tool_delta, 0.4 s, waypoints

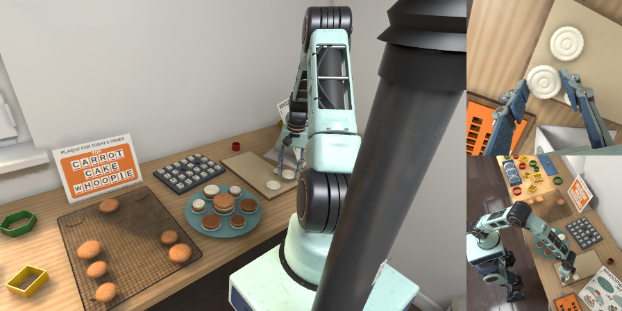R 234 582 889, 0 100 1, -97 0 26, 53. Base. Camera 647, 2 50 86, 100 -3 0

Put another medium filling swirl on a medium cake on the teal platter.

R573543459500500520499 B500500500
